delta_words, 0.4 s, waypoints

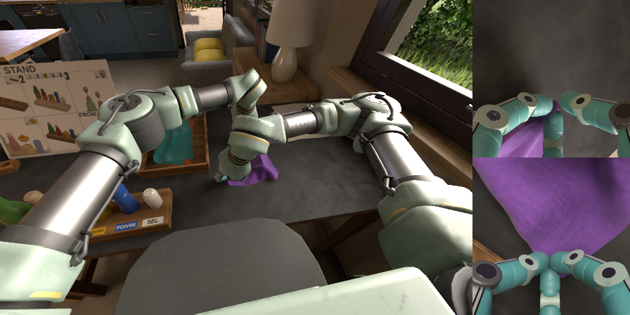R -30 451 321, -25 94 25, 10 28 -95, 2, tips 0 -11 146, 8 2 146, -8 3 146. L 24 425 542, -3 89 46, -17 -46 87, 7, tips 0 17 147, 8 -3 146, -8 -3 146. Base. Head -10 48. Camera 478, 0 75 66, 100 0 0

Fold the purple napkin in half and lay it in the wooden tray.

R left 2 away 28 tipaway 0 close 2t500500500i495500498m505499498 L left 5 down 3 away 27 tipaway 1 close 7t500500499i497501498m504500498 B500500500 E500500
